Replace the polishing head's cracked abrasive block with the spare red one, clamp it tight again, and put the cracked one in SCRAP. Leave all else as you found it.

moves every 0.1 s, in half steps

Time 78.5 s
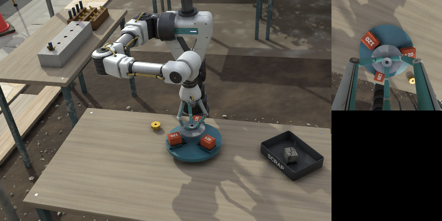C536 R507748567500600500409500543025t500483698i516510698m483510699e426684602

hold
hold
hold
R504502501500500502500
R504506499502500502500
R506512499
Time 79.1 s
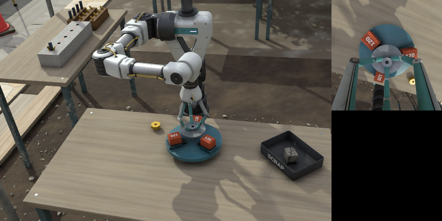C536 R507749567500600501409499542025t500483698i516510698m483510699e426685602

R504514501502500502500
R504514501
R504514503
hold
R502504502m525488490
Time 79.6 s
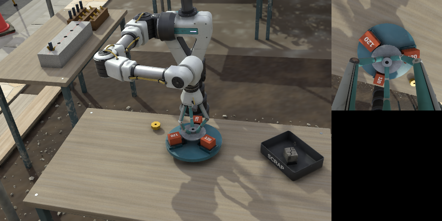C536 R507753567499600501409498542025t500483698i516510698m483510699e427686602

hold
hold
hold
R502506502
R502514500
R502522500
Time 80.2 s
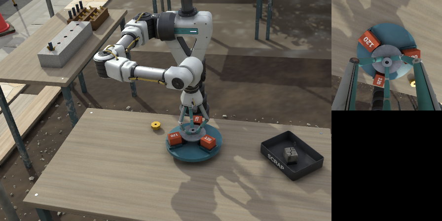C536 R507754567499600501409499542025t500483698i516510699m483511699e427687602

R502524500
R502524500
R502524502
R502524500
hold
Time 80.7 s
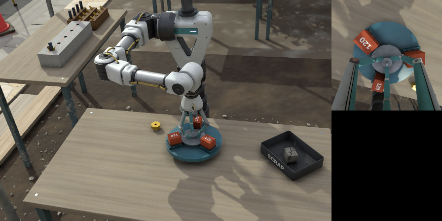C536 R507759566499600502409498542025t500483698i516510698m483511699e427690602

hold
R502498502t500510497i482493494m519491493
Rt500504499i494497498m506497498
Rt500499500i501500500m499500500
R502494502t500499500i501501500m499501500
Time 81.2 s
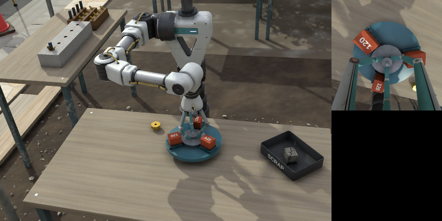C536 R507759566499600501409499542028t500482698i518511699m481511699e427690602

R502476502t500498500i501501500m499501500
R502456502t500498500i501501500m499501500
R499434506500496500500t500494500i505503500m495502500
R492426513498490500500t500495500i504501500m497501500
R468432538494470501500t500491501i508504500m493503500e455460522
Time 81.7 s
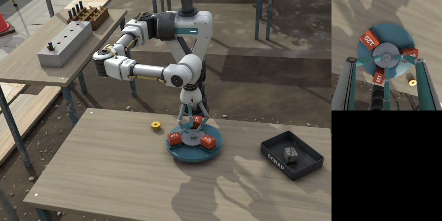C536 R506750567499600501408499539038t500475698i522513699m477513699e426686602

R442444569488448500500t500489501i509504500m492504500
R416462595484428502500
R399480613481416503500i504502501
R392490620481408507500m499501501
R392498624481406509500
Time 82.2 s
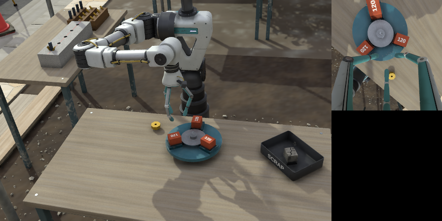C536 R488744586500599488401499488057t500465699i531517700m469518699e405681614

R394506625480406513500
R396518623480410515500
R406542612481418518500
R420564594486432516500e408532621
R448574566490452513500
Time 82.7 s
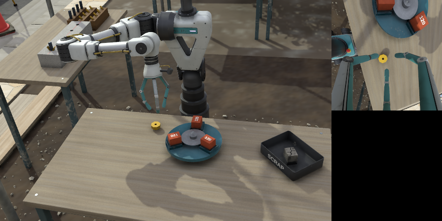C536 R468751606502597474423485437057t500465699i530517700m470518700e381685637

R472570539495472507500
R492546517
hold
hold
hold
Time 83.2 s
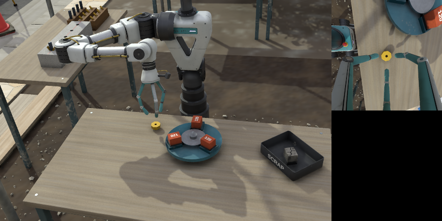C536 R466758609502596473429482431057t500465699i530517700m470518700e377690643

hold
R501502490516500502500
R501508480530500502500
R502518470542500502500
R502530468544500502500
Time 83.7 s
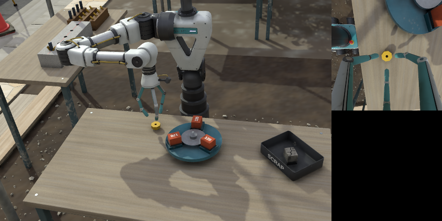C536 R465761607501599488430492429057t500465699i530517700m470518700e379691640

R501546476532500502500
R502560486
R501564496508500501500
R502556500t500502501i497499500m503498500
R502538502t500507501i492496500m508495500
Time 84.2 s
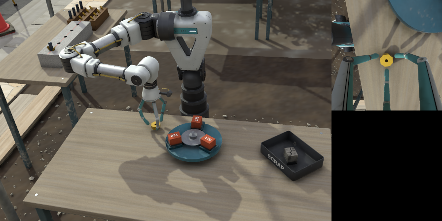C536 R465772606500600500430500429055t500466700i529517700m471517700e382697636

R502520500t500511501i489494500m511494500
Rt500513500i489494500m511494500
Rt500504499i496498499m504498499
Rt500509497i489493496m511493496
Rt500515494i480488492m520488492
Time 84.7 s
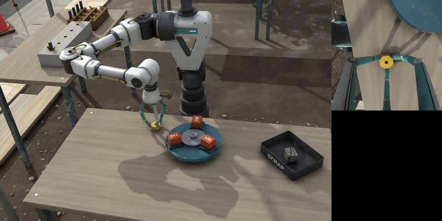C536 R465774605500600500430500429035t500475699i521512699m480512699e382698636

Rt500520493i475485490m525485490
hold
hold
R504474503t500518495m523484491
R504446501e498470502
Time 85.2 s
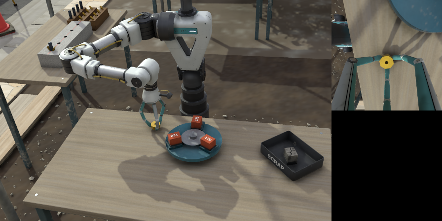C536 R465772605500600500430500429034t500477699i520513699m481513699e382698636

R511408493500494500500e503450492
R523382483500484500500
R546376458500462500500
R572386435500440500500
R597418413500420502500
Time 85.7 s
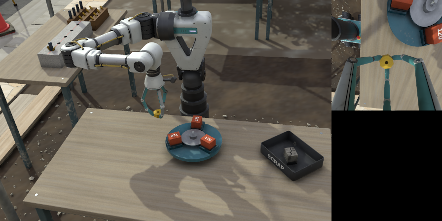C536 R473751598500600500447500415034t500477699i520513699m480513699e388688629

R613448397500406500500
R621476388500398500500
R623490386500396500500
R620498390498398500500
R611502398498406500500
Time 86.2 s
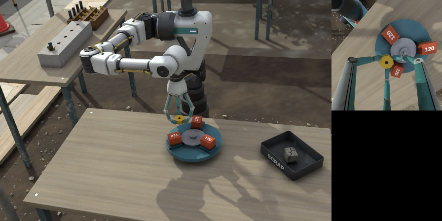C536 R496747576500600501513501401034t500477699i520513699m480513699e412685609

R588506419498424500500
R563510442498446500500
R537510469498468500500t500517495i477484491m523483490
hold
R506500497
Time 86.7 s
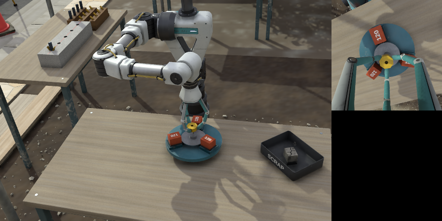C536 R507749567500600501543501410034t500476699i520512699m481512699e426686602

R502498500
R502498502498500500500
R502498502
hold
hold
R504502503498500498500
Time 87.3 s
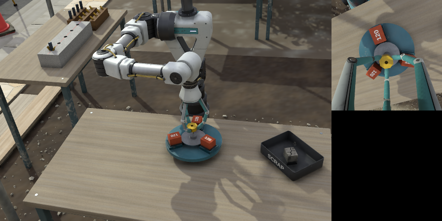C536 R506749567500600500543500410034t500476699i520512699m481512699e426686602

R506508503
R505514505498500498500
R506516503
R504518503
R502516502
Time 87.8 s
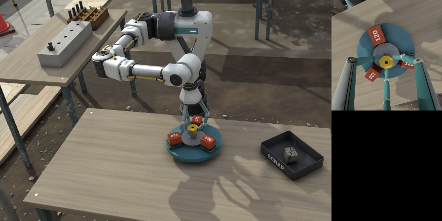C536 R507751567501600499543499410034t500476699i520512699m481512699e425687602

R502510502
hold
hold
hold
R502498500500516500500t500530490i464477482m535476482e500494500
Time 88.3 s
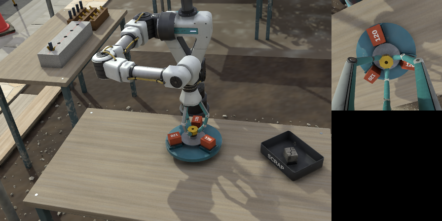C536 R507753567501600499543499410034t500476699i520512699m481512699e425688603

R502500500500534500500t500542482i450469470m549468470
R504500501500560500500t500543482i449469469m550467469
R504500503500582500500i449469469
R504498503500606498500
R504498503500624498500m549466469
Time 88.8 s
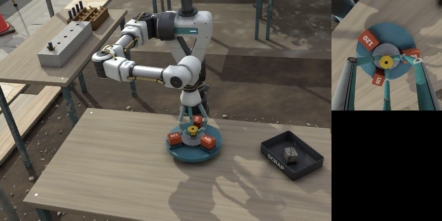C536 R507753567501600499503499400032t500477698i519512699m481512698e425687602

R504498503500638498500
R504498503500644498500
R504498503502646498500
R504498503502646498500
R504498501502646498500
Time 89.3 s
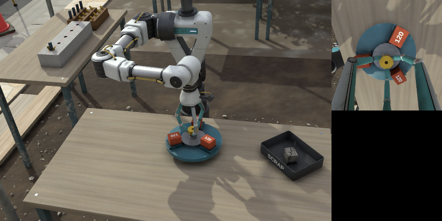C536 R507753567501600499425500433032t500477698i519512699m481512698e425687603

R506498501500646498500
R506498501500648498500
R506498501500648498500
R506498501500648498500
R506498501500646498500i450467469m549465469
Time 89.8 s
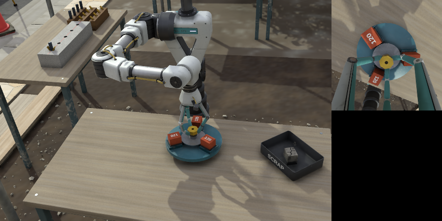C536 R507753567501600499407501538032t500477698i519512698m481512698e425687603

R506498501500646498500
R506498499500646498500e498496502
R506498499500646498500
R506498499500646498500
R506498499500648498500
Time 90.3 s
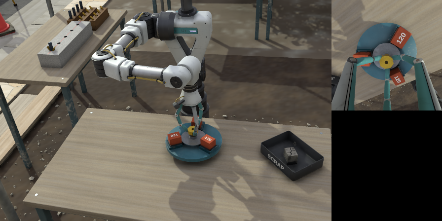C536 R507753567500600499482501598032t500477698i519512699m482512698e425687603

R504498499500648498500
R504498499500648498500
R504498499500646498500t500542482m547464469
R504498499500646498500
R502496498500646498500
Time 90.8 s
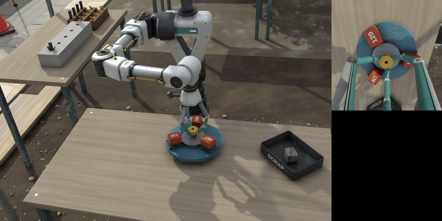C536 R507753567501600499574500567032t500476698i519511699m482512698e425687603

R502496498500648498500
R502498498500642498500t500533488i460475479m538473480
R502498498500612500500t500511497i486491495m513490495
R502498498500576500500t500499500i501500500m499500500
R502498500500540500500t500499500i501501500m499500500
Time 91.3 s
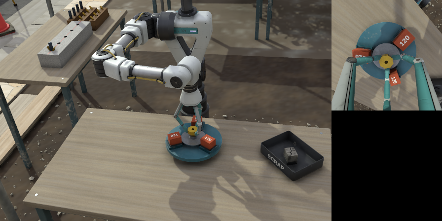C536 R507753567501600499599499487035t500475699i521511699m481512699e425686602

Rt500499500i501501500m498501500
Rt500499500i500501500m498501500
R502498502500502500500t500495500i504503500m494503500
Rt500494500i506504500m494502500
Rt500496500i505503500
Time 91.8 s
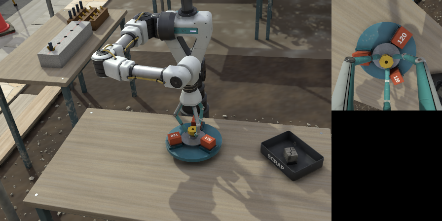C536 R507753567501600499598499479047t500469699i525514699m476515699e425687603

Rt500499501m497500501
R502498500500472500500
R502498500498430502500e498496500
R502498502498392502500
R502498502498370502500
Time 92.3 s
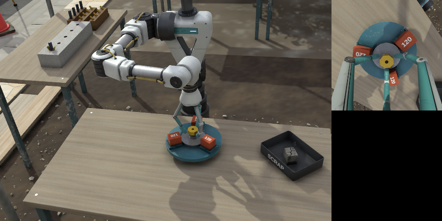C536 R507753567501600499600499508051t500468700i528516699m472516700e425686603

R502496502500362502500
R502496500498358502500
R502498500498356502500
R502498502498356502500
R502498502498356502500
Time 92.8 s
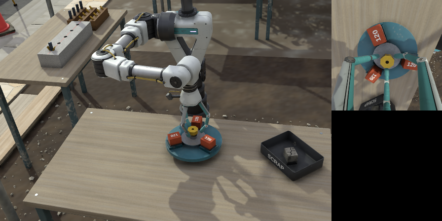C536 R507753567501600499550500587051t500468700i528516699m473516700e425687603

R502498502498358502500
R502498502498358502500
R502498502498358502500
R502498500497356504500
R502498500497356504500
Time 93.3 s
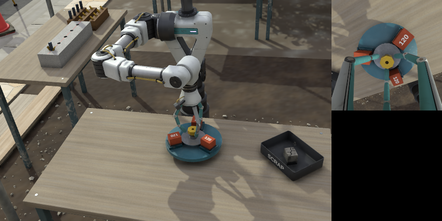C536 R507753567501600499455502589051t500468700i528516699m473516700e424687603

R504498501498356502500
R502498502500358502500
R502498502500358502500
R502498502498358502500
R504498501498358502500
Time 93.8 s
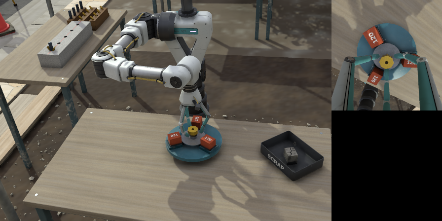C536 R507753567501600499401501512051t500468700i528516699m473516700e425688603

R502498500498356502500
R502498502500356502500
R502498502500356502500
R502498502500358502500
R502498500498358502500
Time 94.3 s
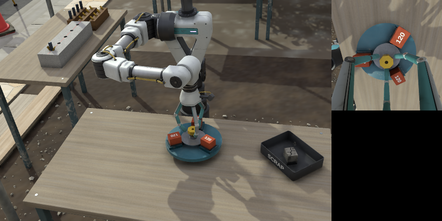C536 R507753567501600499436500423051t500468700i528516699m473516700e425688602

R502498500498358502500
R502496502498356502500
R502496502500356502500
R502498502500358502500t500501500m501500500
R502498502500378502500t500507500i495498501m506497500
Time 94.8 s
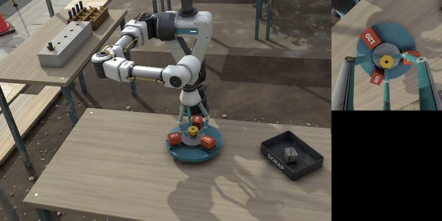C536 R507753567501600499528499404051t500468700i528516699m473516700e425688603

R502498502500412502500t500512500i490495501m510494500
R502498500500448500500t500505500i490495500m505497500
Rt500501500i495497500m505497500
R502498500500490500500t500511496i488491495m514493495
Rt500528490i471481486m531483486
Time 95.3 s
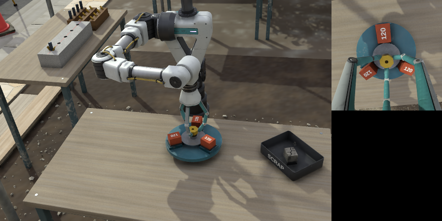C536 R507753567501600499564499423036t500475700i521513700m480511700e425688603

R502498502t500534487i462476481m538479481
Rt500537485i458473477m542475478
R502496502498510500500t500543481i451468471m548470471
R502496500500548500500t500544480i449466469m550468469
R504496501500590500500e498492502
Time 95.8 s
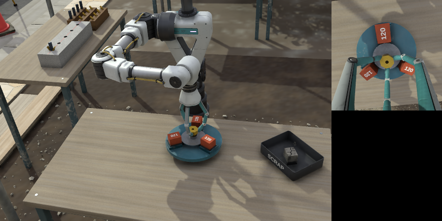C536 R507753567501600499559498419032t500478698i519513699m482513699e424688603

R504496501502622500500
R504496501500636498500
R504496501500640498500
R504496501500642498500
R504496501502642498500
